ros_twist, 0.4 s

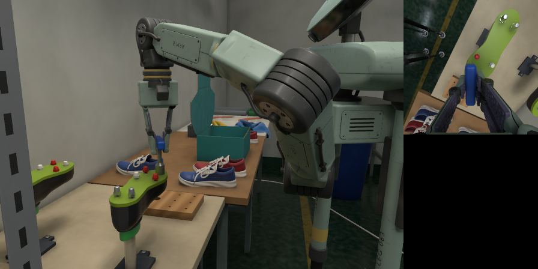R 580 -34 246, 0 0 -100, 99 14 0, 16. Camera 569 680 420, -12 -97 -21, -99 12 0

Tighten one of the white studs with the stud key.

twist: {linear: {x: -0.001, y: 0.001, z: -0.001}, angular: {x: 0.00, y: 0.00, z: -0.23}}
gripper: {position: 0.000}
